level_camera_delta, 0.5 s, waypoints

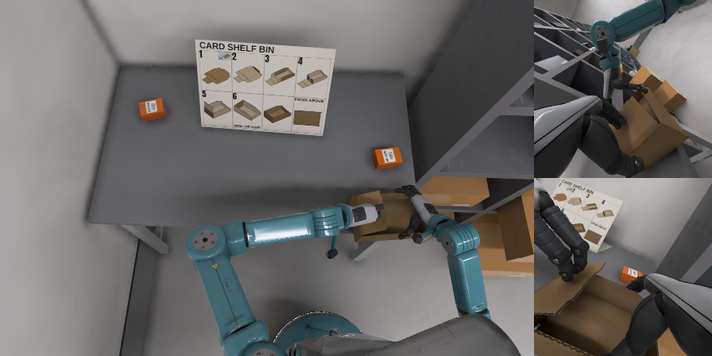R 393 1102 323, -35 94 6, 5 -4 100, 96, tips 17 -23 116, 22 116 117, 5 118 118. L 262 1056 304, 14 94 30, -96 20 -19, 62, tips 15 -8 124, 21 -83 126, 5 -86 126. Base. Camera 1167, 0 93 37, 100 1 0

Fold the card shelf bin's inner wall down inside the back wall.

R499506499500500500500t496520506i499474506m500484503 L522533502500502500502t500500500i500497500m499499499 B500500500
